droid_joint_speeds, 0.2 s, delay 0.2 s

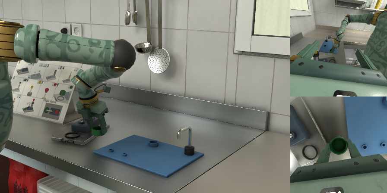R joints 84 49 -114 117 -152 73 62, 431 -218 71, 34 0 -94, 1 -100 0, 49. L joints 37 55 -30 109 -59 73 -95, 399 148 351, -5 -100 -7, -99 6 -12, 110. Torso joints 459. Base. Camera -638 -1153 546, 80 54 -24, 56 -83 1

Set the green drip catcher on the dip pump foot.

[-0.08, -0.55, 0.03, -0.10, -0.08, 0.14, 0.02, 0.58, -0.01, -0.01, -0.01, -0.01, -0.01, 0.00, -0.01, 0.00, 0.005, 0.000, 0.000, 0.00]
